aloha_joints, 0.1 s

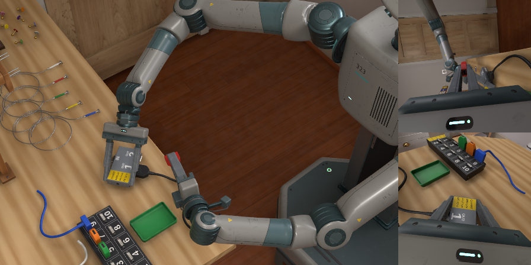R joints 69 62 -83 85 -80 34 -27, 750 -387 24, 56 45 -69, 62 -78 0, 70. L joints 53 -8 -37 55 -77 75 -160, 627 -271 141, -31 -94 -13, -2 14 -99, 14. Torso joints 596. Camera 1209 586 1614, -38 -48 -79, -78 63 -1
[0.929, -0.144, -0.641, 0.967, -1.343, 1.304, -2.801, 0.11, 1.208, 1.082, -1.448, 1.488, -1.391, 0.595, -0.466, 0.54, 0.596]

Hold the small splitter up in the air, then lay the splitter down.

[0.901, -0.111, -0.686, 1.173, -1.500, 1.166, -2.532, 0.00, 1.257, 1.097, -1.437, 1.506, -1.378, 0.661, -0.423, 0.46, 0.596]
